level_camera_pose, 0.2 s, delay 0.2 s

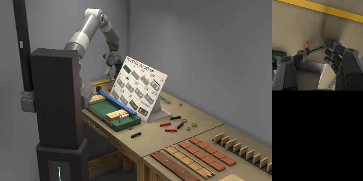R -146 973 2411, 0 100 0, 71 1 71, 48, tips 0 -36 176, 30 34 178, 0 34 178, -30 34 178. Base. Camera 1053, 0 40 91, 100 0 0
R463743853500600500571501571048t500500500i500500500m500500500r500500500 B500500500

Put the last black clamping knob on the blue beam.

R484748854500600500570500571048
